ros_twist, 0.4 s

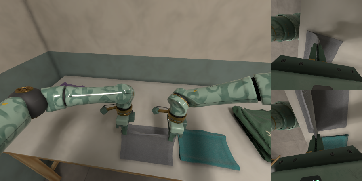R 439 -107 927, -14 0 -99, 99 -1 -14, 3. L 443 106 929, -15 0 -99, 99 1 -15, 4. Base. Head 8 38. Camera 140 12 1422, 78 11 -62, 14 -99 0

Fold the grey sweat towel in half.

right_twist: {linear: {x: 0.112, y: 0.001, z: -0.090}, angular: {x: 0.00, y: 0.04, z: 0.00}}
right_gripper: {position: 0.000}
left_twist: {linear: {x: 0.111, y: 0.002, z: -0.090}, angular: {x: 0.00, y: 0.04, z: 0.00}}
left_gripper: {position: 0.000}
cmd_vel: {linear: {x: 0.000, y: 0.000}, angular: {z: 0.000}}
head: {pan: 0.00, tilt: 0.00}
